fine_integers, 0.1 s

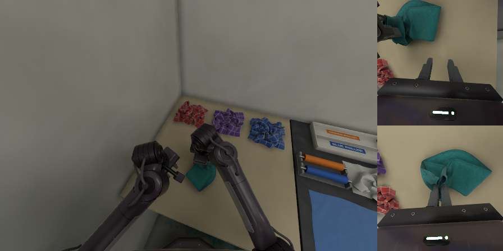R 468 -55 879, 22 -4 -97, -94 25 -22, 5. L 400 68 895, 23 -19 -95, -71 63 -30, 34. Base. Head 0 49. Camera 132 0 1465, 66 0 -75, 0 -100 0
46794,-5484,87854,-18145,23602,-2464,466,39981,6794,89544,-12243,27169,-4154,3388,0,0,0,10,8487

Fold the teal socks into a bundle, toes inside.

45352,-4991,86441,-17890,24001,-2230,564,39956,6795,89547,-12242,27166,-4154,3388,-2,6,0,6,8487
